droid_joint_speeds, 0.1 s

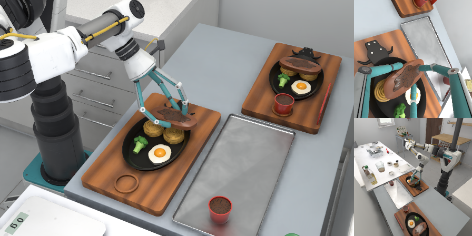R joints 117 48 -106 133 -118 79 -29, 521 -128 946, 62 -1 -78, 37 -88 31, 51, tips 0 -36 199, 20 11 197, -31 20 199. Torso joints 285. Base. Camera 857 -993 1763, -27 69 -67, 93 36 0

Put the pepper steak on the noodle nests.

[-0.02, 0.07, -0.01, 0.11, -0.04, 0.03, 0.04, 0.79, 0.000, 0.000, 0.000, 0.000, 0.000, 0.000, 0.000, 0.000, 0.000, 0.000, 0.000, 0.000, 0.00]
